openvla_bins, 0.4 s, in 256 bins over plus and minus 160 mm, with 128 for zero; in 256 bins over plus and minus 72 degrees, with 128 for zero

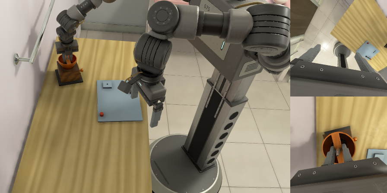R -424 -207 1626, -19 54 82, 93 -18 33, 23. L -4 34 867, -11 69 71, -48 -67 57, 110. Base. Camera 1194, 11 -69 -71

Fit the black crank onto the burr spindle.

129 123 123 128 128 128 90 128 128 128 128 128 128 255 128 128 128
